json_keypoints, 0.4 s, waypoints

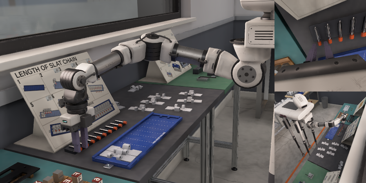R 683 398 26, 1 0 -100, -8 -100 0, 24. Base. Camera 39 1139 477, 48 -83 -28, -87 -48 -5
{"arm": {"points": [682.0, 398.8, 146.2, 684.3, 420.4, 26.1, 680.9, 376.2, 26.3]}, "base": [0.0, 0.0, 0.000]}

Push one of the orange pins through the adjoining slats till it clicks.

{"arm": {"points": [681.9, 398.4, 142.2, 683.3, 408.1, 22.2, 681.8, 387.8, 22.3]}, "base": [-0.2, 0.1, 0.000]}
